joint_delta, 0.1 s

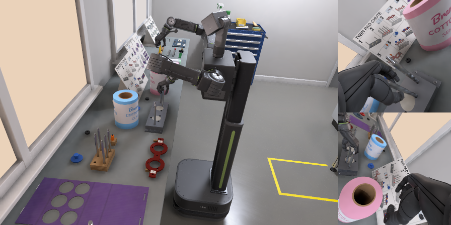R joints 2 101 11 97 125 -71 -38, 444 -420 1135, 0 0 -100, 70 71 0, 20, tips 14 16 91, 14 61 91, 5 36 62, -9 33 56, -18 33 50. L joints 107 2 -115 124 52 -72 114, 366 -89 940, 0 0 -100, -94 33 0, 24, tips 13 -21 105, 20 -57 105, 6 -58 105, -9 -33 55, -18 -32 50. Torso joints 723. Base. Camera 191 1368 1735, 7 -83 -55, -99 -12 5

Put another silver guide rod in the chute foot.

R500500500500500500500501t500499500i500500500m500500499r500501499l500500500 L505503505502507500496500t500500500i500501500m500500500r500500500l500500500 B500500500
